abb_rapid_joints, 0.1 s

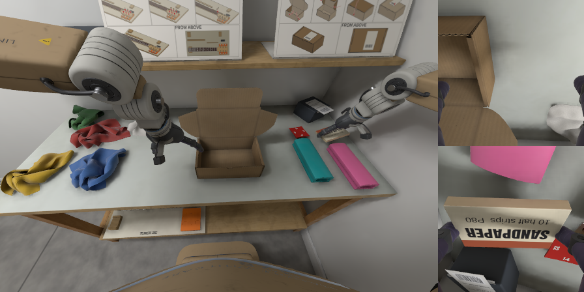R joints 101 51 -112 64 -58 -1 2, 549 -526 866, 39 -13 -91, -17 96 -21, 98, tips 0 -61 146, 0 54 146. L joints 117 15 -105 110 -71 3 95, 416 112 936, 28 -7 -96, 1 100 -7, 126, tips 0 74 146, 0 -74 147. Torso joints 446. Base. Head -3 49. Camera 105 -6 1312, 65 -3 -76, -5 -100 0
T_ROB_R: MoveAbsJ [101.3,51.3,-112.5,63.6,-58.1,-1.3,1.9], vmax, fine, tool0;
T_ROB_R: g_MoveTo 98.3;
T_ROB_R: Set_thumb [0.0,-61.3,146.0];
T_ROB_R: Set_index [0.0,53.6,146.4];
T_ROB_L: MoveAbsJ [116.8,14.9,-105.2,109.9,-71.0,2.8,95.2], vmax, fine, tool0;
T_ROB_L: g_MoveTo 126.1;
T_ROB_L: Set_thumb [0.0,74.3,145.7];
T_ROB_L: Set_index [0.0,-73.8,146.5];
Set_torso [446.0];
Set_base [0.0,0.0,0.0];
Set_head [-2.9,48.8];

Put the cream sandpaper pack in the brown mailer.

T_ROB_R: MoveAbsJ [107.6,53.6,-113.4,79.8,-65.9,-8.0,12.6], vmax, fine, tool0;
T_ROB_R: g_MoveTo 83.6;
T_ROB_R: Set_thumb [0.0,-45.4,147.3];
T_ROB_R: Set_index [0.0,30.4,146.3];
T_ROB_L: MoveAbsJ [116.7,14.8,-105.3,109.8,-71.0,2.7,95.2], vmax, fine, tool0;
T_ROB_L: Set_thumb [0.0,74.2,145.7];
T_ROB_L: Set_index [0.0,-74.4,146.3];
Set_base [0.0,-0.1,0.0];
